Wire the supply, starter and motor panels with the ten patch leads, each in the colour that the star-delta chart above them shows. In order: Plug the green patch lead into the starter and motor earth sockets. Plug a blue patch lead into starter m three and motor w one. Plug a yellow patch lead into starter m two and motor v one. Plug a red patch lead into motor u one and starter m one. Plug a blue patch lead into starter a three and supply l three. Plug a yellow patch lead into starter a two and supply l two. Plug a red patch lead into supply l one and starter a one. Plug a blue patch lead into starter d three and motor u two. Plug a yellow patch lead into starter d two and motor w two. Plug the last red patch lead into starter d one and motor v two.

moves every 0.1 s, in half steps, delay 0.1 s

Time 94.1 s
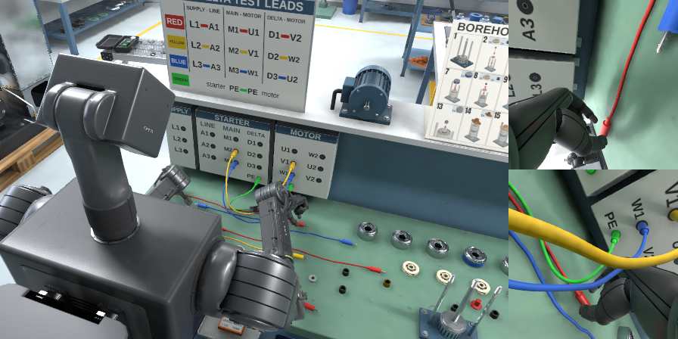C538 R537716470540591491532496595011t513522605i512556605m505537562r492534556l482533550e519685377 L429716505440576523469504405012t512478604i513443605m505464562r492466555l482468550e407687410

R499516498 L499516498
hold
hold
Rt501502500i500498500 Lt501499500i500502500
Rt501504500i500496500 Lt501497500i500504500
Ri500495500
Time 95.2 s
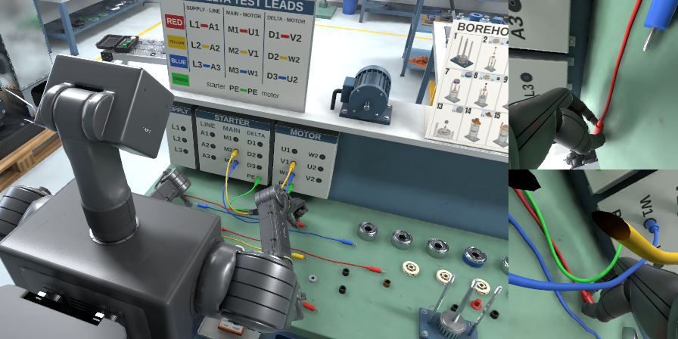C538 R537718470540591490532496595004t511526605i513550606m505537562r492534556l482533550e518685377 L429719505440576523469503405006t511474604i513448606m505464562r492466555l482468550e408687410

Rt502507498i501493497m500500499r500500499 Lt501497500i501507499
Rt503511496i502489495m500500497r500500497l500500498 Lt501498499i501505498
Rt503512496i502489496l501500498 Lt502494498i502509497m500500498r500500499l500499499
Rm500500497 Lt502489496i502513495m500500497r500500497l501500498
Rm500500497r500500498l501501498 Li502512496
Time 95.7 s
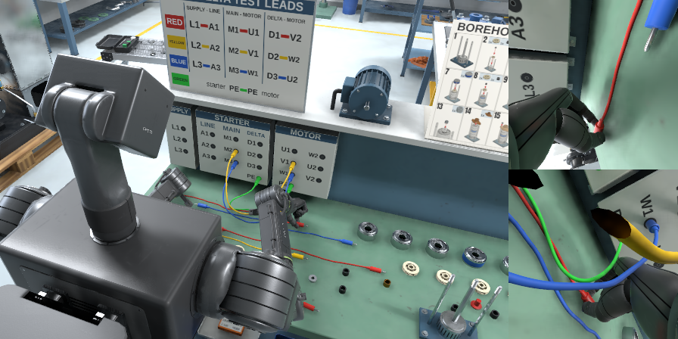C538 R537718469540591490532496595002t511528604i514548605m505537560r492534553l482533548e518685377 L429719505440576523469504405003t512473604i513451606m505464562r492466555l482467550e408687410

Rr500500498l500500498 Lt502489497i502512496m500500497l501500498
Lm500500497r500500498l501500498
Rm500500497r500500498l500500498 Lr500500498
Lm500500497r500500498l500500498
hold
Rm500500498r500501498l500501498 Lm500500497r500500498l500500498
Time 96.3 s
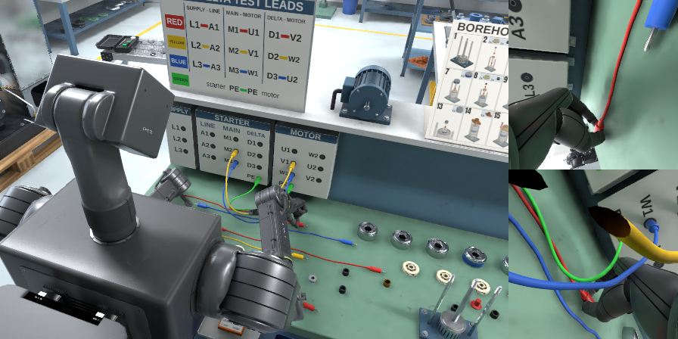C538 R537718469540591490532496595002t511528604i514548605m505537555r492534550l482534545e518685377 L429719505440576523469504405002t512472604i513451606m506463556r492467551l483467546e408687410

R501490496504500499500 L500490494504500499500
R497468491511500496500 L501468489511500496500
R495444472515496495500t502510497i501492497m500501499r500501499 L504444469517502494500t501491497i501510496m500499498r500499498l500499499
R496430442518488496500t501506499i500495499 L506428437517506494500t501494498i501506498m500499499
R501428409514480498500t502507498i501494498 L511426406513510496500t501493498i501507498r499499499
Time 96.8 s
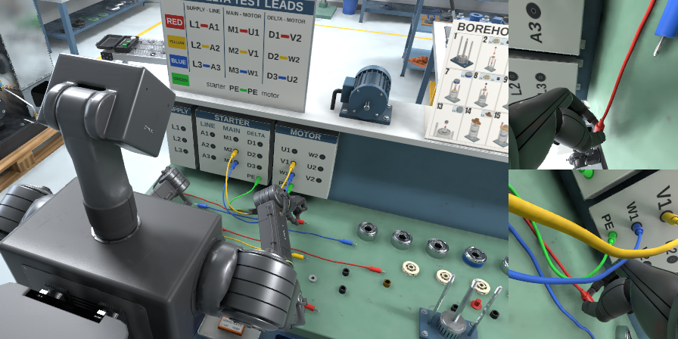C538 R537715469541591495531491595002t511528604i514548605m505537554r492535548l482535543e519687374 L429715504441576527468509405002t512472604i513452606m506463554r492466549l482467544e406688407

R507434386509472497500t501509498i501492498 L514432384509514497500t501491497i501508497r499499500l500499500
R511438374506468498500t502510497i502490497 L517438372506516498500t501490497i502510497
R510442370504466499500t501511496r499501499e568508381 L517442366504516499500t501489497i502511496r500499499e462522424
R512442372502466499500i502489496 L519442365502516499500t501488497r500499499l500499499e476520420
R511442374502464499500 L522442369503518501500e500520410
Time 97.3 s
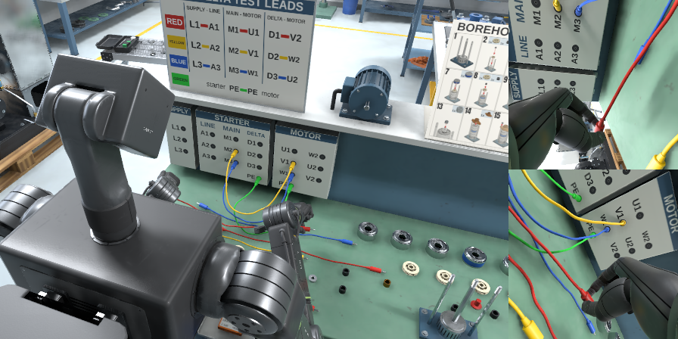C538 R538700445542590511511483598002t512528604i514549606m505538553r491536547l482535543e528693352 L433700479447576539459517411003t512472604i514452606m506462553r491465548l482465544e399695392

R512440408501462497500 L526440399503524503500r500499499e513516426
R510440461504458492500 L533440453508532504500
R509442520505456490500 L540444508510540505500
R508446563504456488500 L546448550511544507500
R507448584506458487500 L547450571511548507500
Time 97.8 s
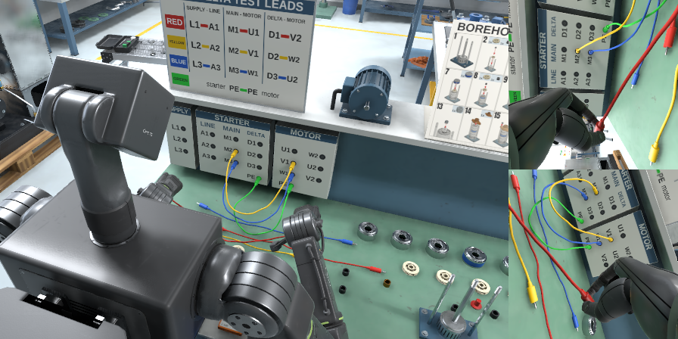C538 R540688435540588525482480596002t511528604i514548605m505538553r491536547l482535543e543688337 L440688467456573553440520422002t512472604i514452606m506462553r492464547l482465543e398697382

R507448590508458487500 L547450577513548506500
R509448590508458487500 L546450575513548506500
R509448590509456489500 L548448575515550506500
R507450586507456489500 L547450571512550504500
R502454583503456491500 L549456566508550506500
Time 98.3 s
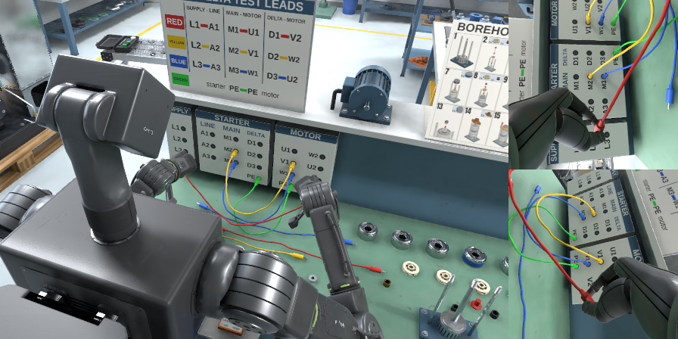C538 R542678454538583541453480586002t511528604i514548605m505538553r491536547l482535543e552680351 L451678483473565571417521448002t512472604i514452606m506462553r492464547l482465543e395692399

R493460574499458492500 L550462555503550508500
R485466562494458494500 L553468539497550509500
R475474551490458495500 L554474524493550511500
R470480542486458496500 L555480513489548512500
R466484537482458497500 L553484508487548513500
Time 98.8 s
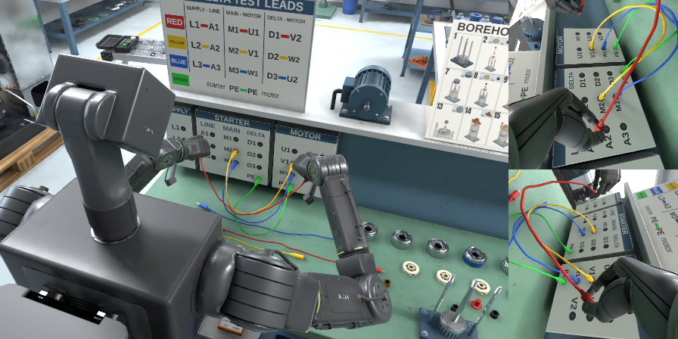C538 R539671468529583548428486568002t511528604i514548605m505538553r491536547l482535543e557669366 L463671493494565576403514480002t512472604i514452606m506462553r492464547l482465543e391682416

R465484535482460497500e495446569 L554484505485546513500
R463484535482460497500e497438566 L554484505485546513500
R465484533482460497500e497432566 L556486503485546513500
R468486530482462497500e492434564 L553486501487544511500
R471486526484466497500e488436559 L549486501489542510500
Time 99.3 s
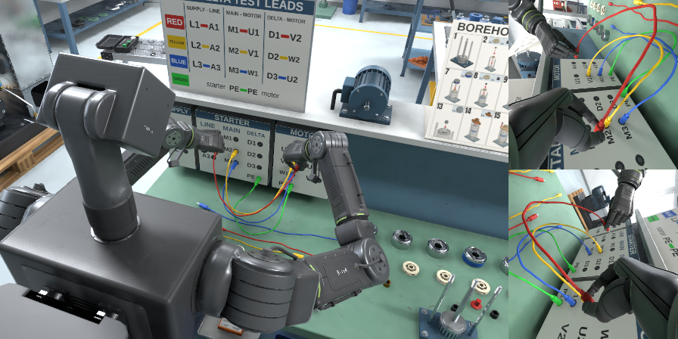C538 R532669476518588543411495546002t511528604i514548605m505538553r491536547l482535543e556658379 L475669494510572569401504511002t512472604i514452606m506462553r492464547l482465543e395671427

R477490527489472497500e487442551 L540490506490534508500
R487494530491480499500e485446545 L532494515494524506500
R496498533e485452539 L523498524495514504500
R505500534e486456534 L518502530
R507500527e488466527 L511502528t502489497i501510497m500500499
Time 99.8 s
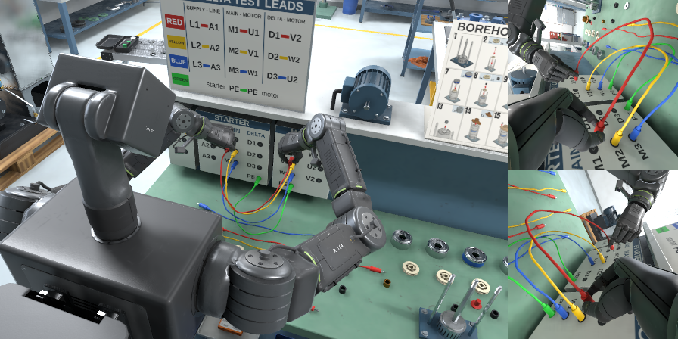C538 R529668483512591539405499531002t511528604i514548605m505538553r491536547l482535543e554647389 L483668497519577561405500530002t512472604i514452606m506462553r492464547l482465543e402663434

R505500515 Lt502493498i501506498
R502498506t503509498i501491497 Lt502494498i501505498m500500501r500500501l500501501
Rt502506499i500494498 Lt502495498m500500502r500501502l500501502
Rt502505499i500496498m500499501r500500501l500500501 Lt501495498m500501503
Rm500499502r500499502l500499502 Lr500501502
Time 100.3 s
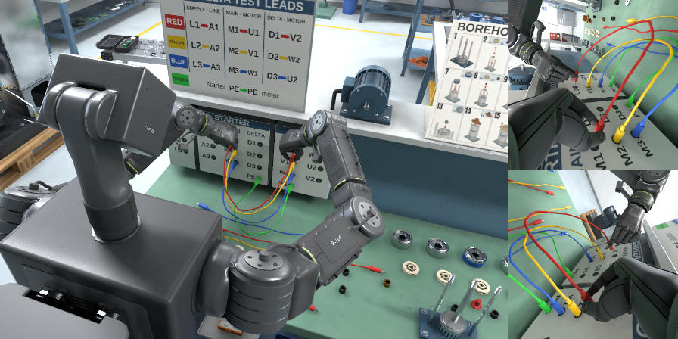C538 R530669486512591539405499531003t512527604i513548605m505538553r491536547l482535543e553643392 L484669500520577561405500531003t513472604i514451606m506462554r492465548l481466544e405661435

Rm500499503 Ll501500501
Rr500499502
hold
L499498498
R497498499498498501500 L501498502498502501500
R499498503494498502500 L501498504496504501500
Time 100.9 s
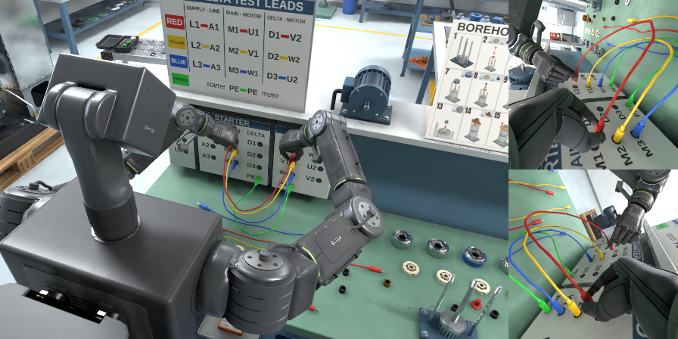C538 R530669486512591539405499531003t512527604i513549605m505537556r491535550l481534545e553643392 L484669500520577561405500530003t513472604i514451605m506463556r492465550l482466545e405661435

R497498503492498503500 L502498506496504501500
R497496505492498503500 L502498506496504501500
R499496504e489476518 L502498506
R502498506e492476515 L503498508
R503498508t500505499i501495499l501500501 L503498508
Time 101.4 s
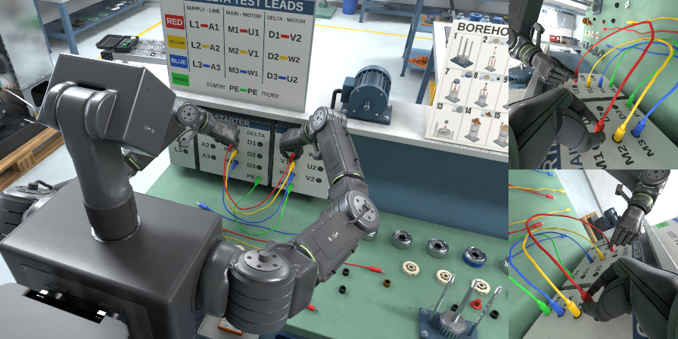C538 R530669487510593535405499530003t512527604i513549605m505537556r491535550l481534545e551640395 L485669502520578559406500533003t513472604i514451605m506463556r492465550l482466545e406659437

R503498508 L503498508
hold
L499498503
hold
Lt499495499m500500501
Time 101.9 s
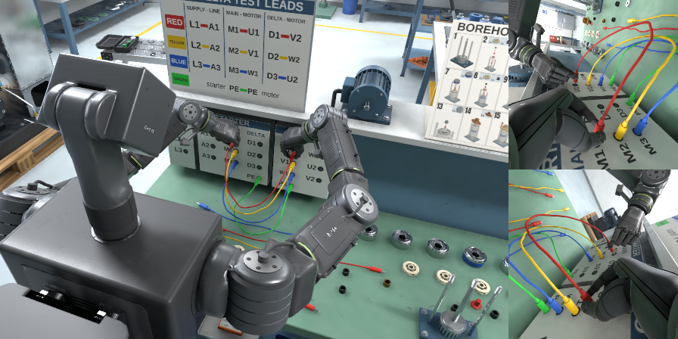C538 R530668489510593535405499530003t512527605i514549605m505537556r491535550l482534546e550638396 L486669503521579558406500533003t513472604i514451605m506463556r492465550l482466545e408658437

hold
hold
R499498503498500501500t499508498i501493498l500500499 L501498502t500492497i501507498
R499498504i501492497m500500499r500501499 L501498504t500491497i501508498m500499499r500499499
R501498508t499509497r500501498l500501499 L503498508m500499498l500500499
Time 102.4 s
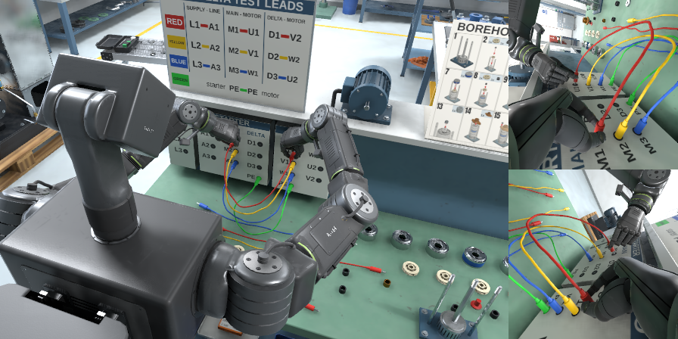C538 R530668489510593534405499530003t512527605i514549605m505537556r491535550l482534546e550638396 L486669503520578558406500533003t513472604i514451605m506463556r492465550l482466545e408658437

R503500509t499511497i501490497m500500498l500501499 L503500509t499491498i501511497r500499498
Rt500513496i502489496r500501498l500501499 Lt500489497i502512496m500500498l500500498
Rt499514495i502487495m500501498l500500499 Lt499487496i502514495l500499499
R501500504t499515495i502485494l500500499 Lt499486495i502515494r500500499
Rt499517494i502484493 Lt499484494i502517493m500500499
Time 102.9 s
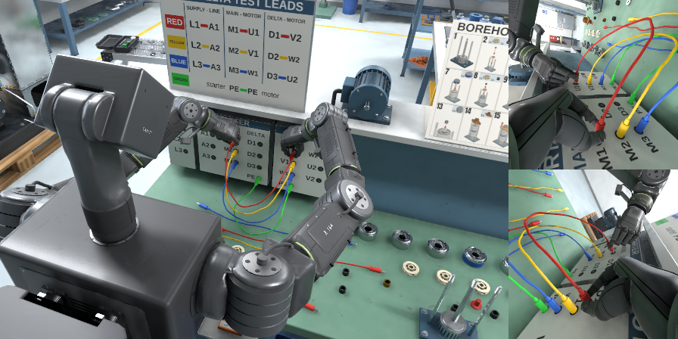C538 R530668490510594534405499530001t513528605i514548605m505537554r491536548l481535544e547637398 L486668504521578558406500533002t514471604i514451606m506462554r492464548l482465543e409657438

Rt499518494i503483493r500500499 Lt500483494i503518493
Rt500518493
Ri503484493 Ll500500499
R500500500498500501500
L499500503
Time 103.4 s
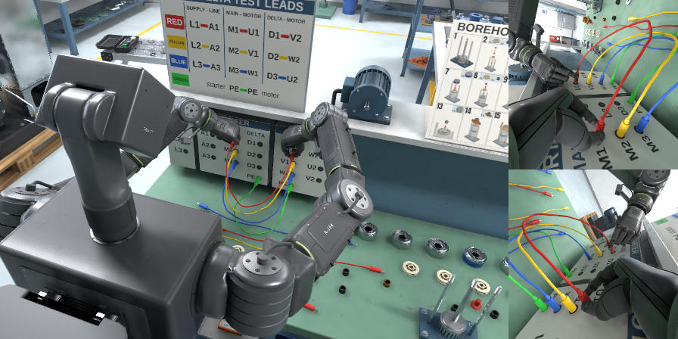C538 R531668490510593534405499530001t512528605i518547605m505538553r491536547l482535543e548636398 L486668505520578559406500533002t513471604i513452606m506462553r492464547l482465543e409657438

hold
R497500499t500510497i499491496 Lt500491497i502510497
Rt500501500i500499500 L499500498t500499500i500501500
R497500497t500499500i500501500 Lt500501500i500499500
Rt500499500i501501500 Lt499502500i499499500
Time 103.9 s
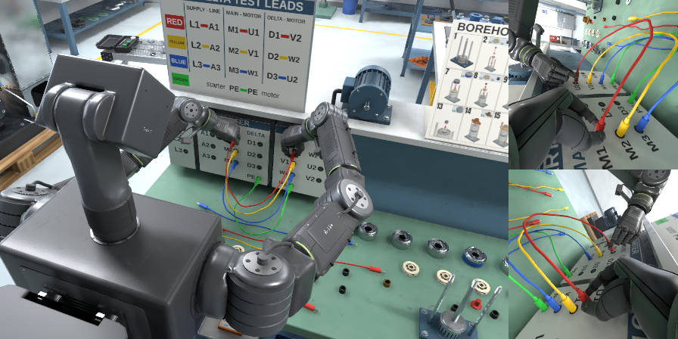C538 R531668490510594534405499530002t512527605i517547605m505538553r491536547l482535543e547636398 L486668505521578559406500533002t513471604i514451606m506462553r492464547l481465542e409657438

R499500496502500499500t500498500i501502500 L499500496t500502499i500499499
R497500492508500497500t500498500 L498500494502500499500t500503500i500498500
R498502488515502495500i500502500 L497500491504498499500i500498500
R497504484525502492500 L496502487508498497500i499497500m500500501r500500501l500500501
R496504480532500489500t500501500i498502500m500499504r500500501l501499502 L494502483511498496500t499499500m500501504r500502503l500501503
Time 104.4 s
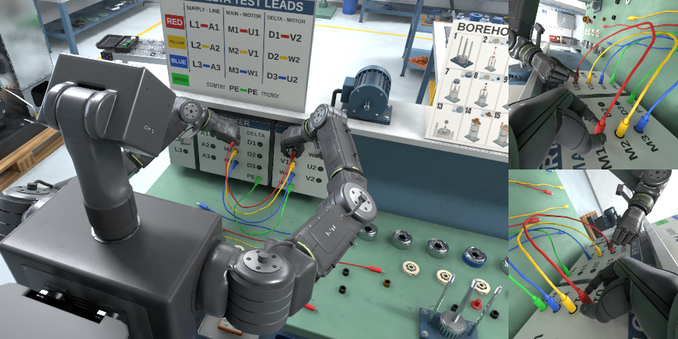C538 R530669490511592537405499530007t512524605i518550606m505538553r491536547l481535543e550638396 L486669505520578559405500533007t513475604i513448606m506462553r492464547l481465542e408658437

R494504477538500487500m500499506r500498505l501498503 L492502482513498496500t500499500r500502505l501502505
R494504477540500487500i497502500m500499506r500499504l501499504 L492502482513498496500i500500499m499501506r500501503l500501503
R493504479538500487500i497501500m500500505r500497504 L494502483511498496500r500500502l501502503
R494504481532500489500r500498503l500500501 L495502485509500497500m500500504r500500502l501501502
R495504485527500493500m500500502r500499503l500500501 L496502489508500497500m500500502l501501502
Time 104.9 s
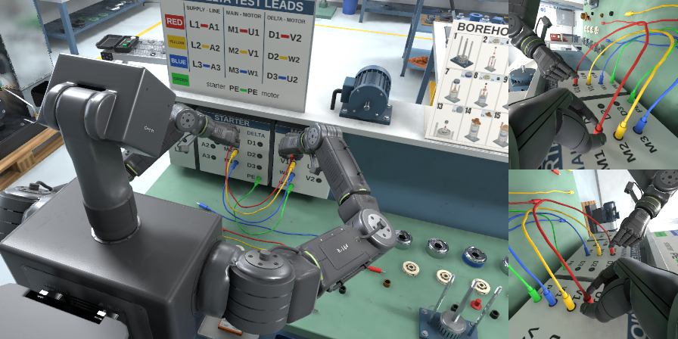C538 R530669487520578559405501531006t512525605i515553606m505537560r492534551l482533547e559646385 L485669502521572566405500531007t513475604i513447605m505464559r492466552l482467547e404663435

R496502489520500496500i499500500l500500501 L496500493506500498500m500500502r500500502
Rm500500501 L496500495r500500502l500500501
Rr500501501l500500501 Lm500499501l500500501
Rl500500501
Rr500500501l500500501 Lr500500501
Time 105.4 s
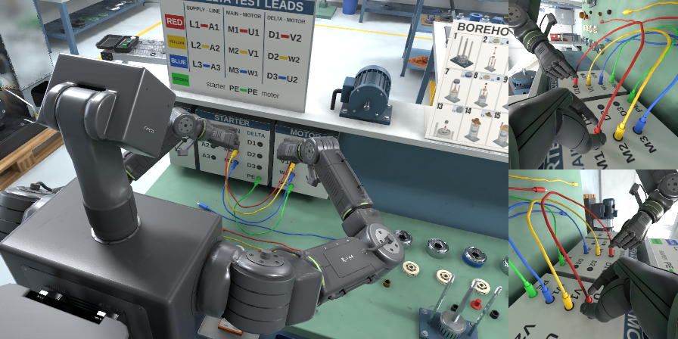C538 R530670486522570568405500531007t512525605i513553606m506537562r492533554l482533548e561650380 L484670500522569568405500531007t513475604i513447605m505464562r492466555l482468549e402665433

Rr500500501l500500501
Rt500504500i500497500l501499501 Lt500499500i500501500
Rt501506500i501494500 L499498498t499496500i500504500
R499498498500498500500t501506500i501494500
Rt500506500i501493500 Lt500496500i501504500
Rt500506499i501494499 L499498498t500496500i500504500
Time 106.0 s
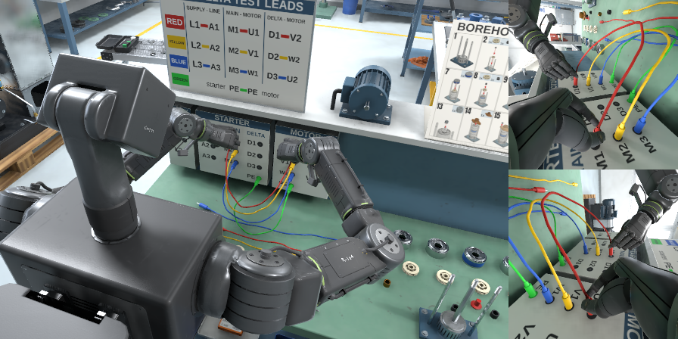C538 R530670486522570568405500531000t513530605i514548606m506537562r492534556l482532550e561650380 L484670500522569568405500531002t512471604i513450605m505463562r492466555l482468550e402665433

Rt500504498i501495498 Lt500496500i500504500
Rt500509496i501491496m500500498r500500498l500501499 Lt500496500i500504500
Rt501515494i502485494m500500497l500500498 L499498498t500498499i500502499
Rt501515495r500500497 Lt501494497i501507497m500500499r500500499l500499499
R498498501m500500497l501500498 L500496500t501489496i502511496m500500497r500500497l500500498
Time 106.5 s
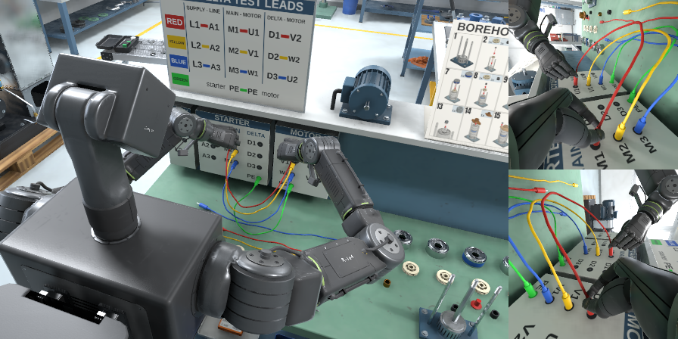C538 R530670486522570568405500530000t512532604i514546606m506537560r492534554l482533548e561650380 L484669500522569568405500531000t512469605i513452606m505463562r492466555l482468550e402665433

R499496503r500500498l501500498 L501496502i502511496l501500498
R500494506m500500497r500500498 L502496506m500500497l501500498
R503496509r500500498l500500498 L501498510t501489496i502511496m500500497r500500498l501499498
R505500515 L502500514r500500498l500500498
R506502517m500500498r500500498l500500498 L502502518m500500497r500500498l500500498
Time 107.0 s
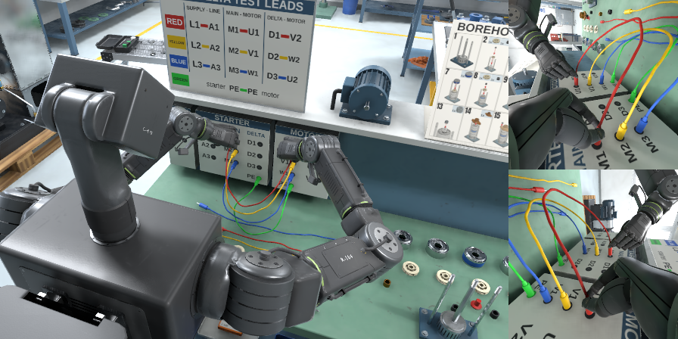C538 R530669486522570569405500530000t513532605i513546606m506537556r492533551l483533546e561649381 L485669501522570568405500531000t514468604i514454605m505463558r492466552l483467547e403664434

R509504520 L502502520
R509504522 L503504522m500500498r500500498l500500498
Rm500500498r500501498l500501499 L503504522t499489496m500500498r500500498l500499498
hold
hold
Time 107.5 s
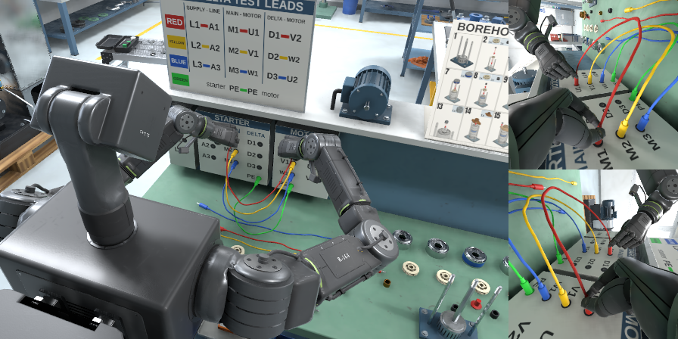C538 R530669488521570569405500530000t514532605i514546606m506537554r492534549l482533544e559649383 L485669503522570568405500531000t515468604i515454605m505463554r492466549l482466544e405663435

Lm500499498r499499499l500499499
L502504512
Rm500501499r499501499l500501499
hold
Lr500499499
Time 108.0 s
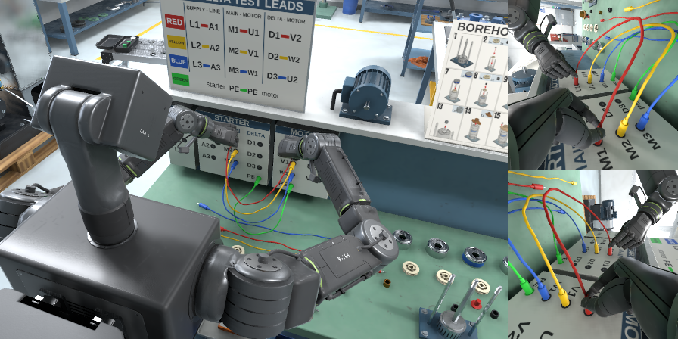C538 R530669488521570569405500530000t515532605i514546606m506538553r492535547l482534543e559649383 L485669503522570568405500531000t515468604i515454605m505462552r491466548l482465543e405662435

R506504511 L501504510
R504504507 L500504506
R503504501 L501502502
R499504498 L499502498
R499502496t499513496i502488496m500500501r500501500 L499500496t499490497i501510496m500500501r500499500
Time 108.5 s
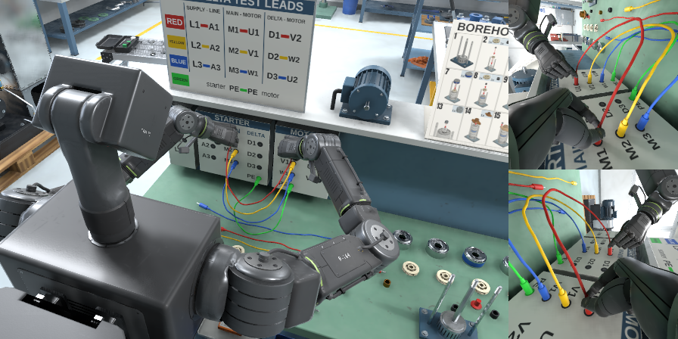C538 R530669488521570569405500530000t514532605i514546606m506538552r491535547l482535543e559649382 L485669503522569568405500531000t514468604i515454605m505462552r491465547l482465543e405663435

Rt499505498i501496498m500499504r500500501l500500502 Lt499497498i500502498m500502503r500500501l501501503
Rt499495499i499506499m500499507r500499504l501498506 Lt499505500i499494500m500501505r500501505l501502506
R500500500t499491499i499510499m500499505r500499507l500499505 L498500501t499509500i498490500m500501505l500501505
R499494496t499490500i499510500r500499506l500499503 L497494497t499509501i498490501m500500504r500501506
R496482487m500500502l500500501 L494482487m500500502l500500501
